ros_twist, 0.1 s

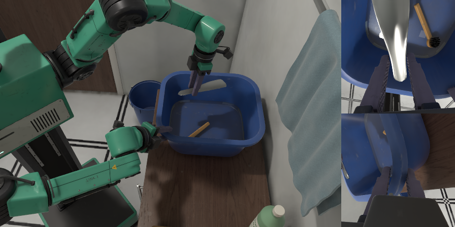R 299 333 942, -11 72 -68, 12 -67 -73, 24. L 237 507 982, -6 -15 -99, 91 -40 1, 28. Camera 684 24 1681, -47 40 -79, 65 76 0

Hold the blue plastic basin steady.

right_twist: {linear: {x: 0.000, y: 0.000, z: 0.000}, angular: {x: 0.00, y: 0.00, z: 0.00}}
right_gripper: {position: 0.000}
left_twist: {linear: {x: 0.005, y: 0.000, z: -0.166}, angular: {x: 0.00, y: 0.00, z: 0.00}}
left_gripper: {position: 0.018}
